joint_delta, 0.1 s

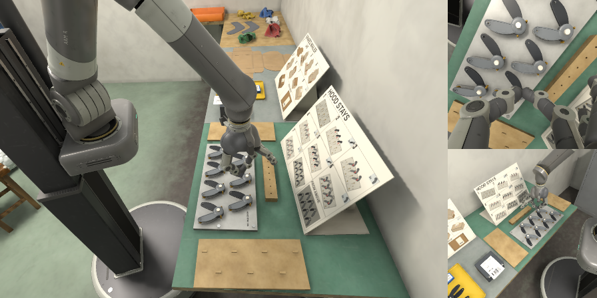R joints 48 25 25 122 -28 42 -33, 466 -193 920, 1 0 -100, 98 20 1, 0, tips 0 -12 176, 30 109 168, 0 8 178, -30 109 168. Torso joints 771. Base. Camera 307 -674 1485, 16 71 -68, 96 -27 -6

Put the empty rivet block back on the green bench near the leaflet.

R443504457484521507676500t500502499i500500500m500496498r500500500 B500500500
